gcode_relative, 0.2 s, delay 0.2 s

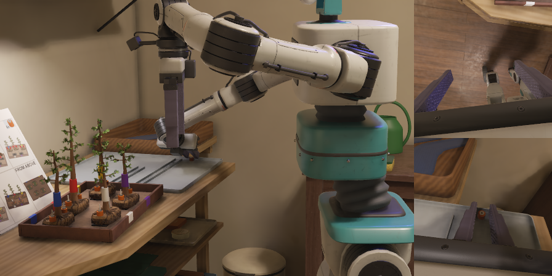R 446 -708 27, -24 -83 -50, -96 28 0, 25. L 408 165 271, 0 0 -100, 0 -100 0, 128. Base. Camera 260 1597 559, 6 -98 -20, -100 -5 -2

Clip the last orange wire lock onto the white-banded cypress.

T1 G91 G1 X0.0 Y0.0 Z0.0 A-0.1 B0.1 C-0.1 S25.0
